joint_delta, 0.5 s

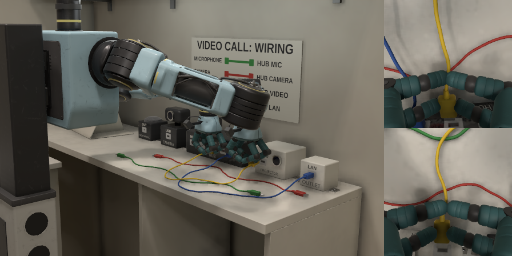R joints 60 51 -69 101 72 -91 -48, 475 -235 899, 0 0 -100, -7 100 0, 0, tips 19 -8 106, 19 6 105, -19 6 108, -19 -21 108. L joints 66 -3 -75 65 61 -94 -32, 479 -70 893, 0 1 -100, 12 99 1, 0, tips 19 4 108, 19 -6 109, -19 -16 108, -19 15 107. Torso joints 722. Base. Camera -564 -1172 1297, 65 73 -20, 75 -66 0

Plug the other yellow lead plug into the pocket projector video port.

R501497500499499499502500t500511490i500485486m500482482r500521483 L499502500503500500500501t500487488i500519479m500520483r500481484 B500500500
